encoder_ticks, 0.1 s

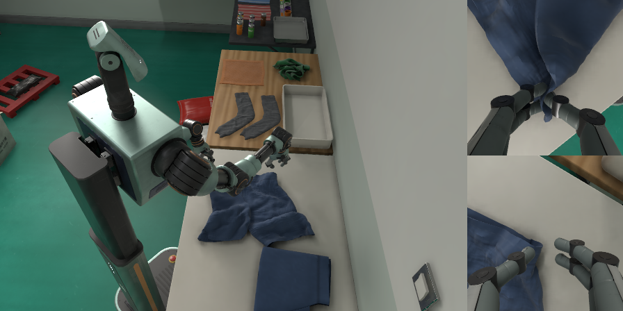R joints 35 -7 54 1 -77 25, 638 -148 92, 19 12 -97, 92 -38 14, 25, tips 0 -22 145, 12 20 146, -12 21 147. L joints 1 -10 88 11 -89 0, 424 94 34, 0 -36 -93, -100 0 0, 0, tips 0 6 145, 12 -5 148, -12 -7 144. Torso joints 832. Base. Camera -281 -730 1336, 49 46 -74, 69 -72 1
2441,1972,2668,2057,1167,2329,25,0,-22,145,12,20,146,-12,21,147,2061,1939,3054,2178,1033,2050,0,0,6,145,12,-5,148,-12,-7,144,832,0,0,2048

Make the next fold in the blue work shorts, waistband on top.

2431,1975,2677,2056,1169,2368,26,0,-22,146,12,21,147,-12,20,146,2061,1939,3054,2178,1033,2050,0,0,-24,125,12,22,131,-12,10,135,832,0,0,2048
